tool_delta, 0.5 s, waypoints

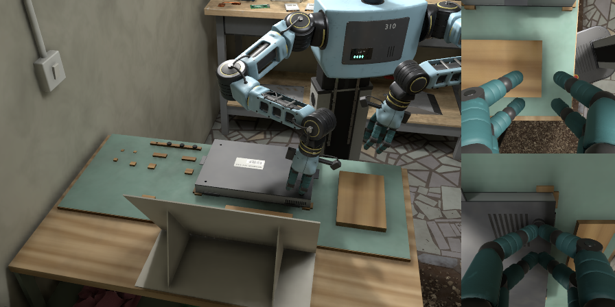R 157 854 965, -20 98 4, -21 0 -98, 0, tips 18 -6 132, 19 8 131, -19 6 130, -19 -6 130. L 383 773 1056, -26 96 7, 22 -1 98, 33, tips 18 25 131, 19 -24 131, -19 -24 131, -19 24 131. Base. Camera 925, -2 60 80, 100 3 0

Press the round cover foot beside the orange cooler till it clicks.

R456478492500498501523t500487499i500512501m500514501r500486501 L500500500500500500499t500500501i500500500m500499500r500499500 B500500500
